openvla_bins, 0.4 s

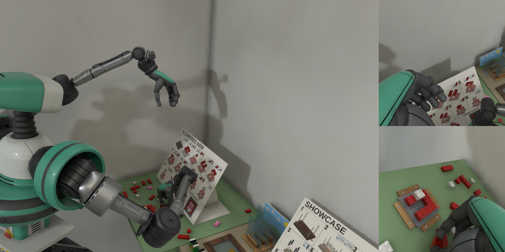R -108 351 1345, -5 91 40, -80 -28 53, 3, tips 15 33 124, 16 59 125, 6 44 67, -10 41 58, -21 40 53. L -91 -91 1204, 2 100 3, -91 3 -42, 45, tips 15 -17 124, 21 -77 125, 4 -77 125, -13 -77 122, -28 -80 109. Base. Camera 878, 3 -92 -38

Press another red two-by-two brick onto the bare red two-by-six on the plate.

87 122 129 124 194 159 0 128 128 128 128 128 128 128 128 126 127 129 127 128 129 126 128 128 128 128 128 128 120 128 128 128 128 128 128 128 128 128 128 128 128 128 128 128 128 128 128
